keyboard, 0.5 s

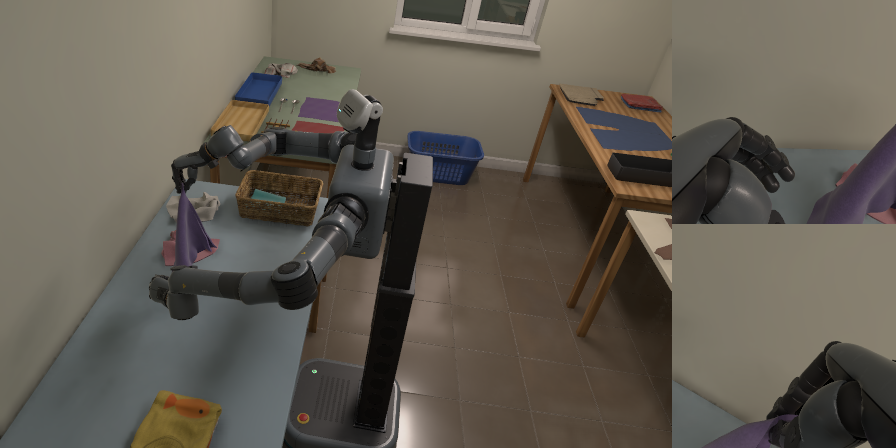R -392 901 1427, -18 98 -5, -97 -17 16, 0, tips 17 41 123, 24 52 125, 6 43 122, -13 47 121. L -380 1097 1214, 14 57 81, 99 0 -16, 41, tips 17 -18 124, 26 -75 125, 6 -76 125, -15 -76 121. Base. Camera 2098, 5 57 82, 100 -9 0

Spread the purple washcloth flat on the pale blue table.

L> x1
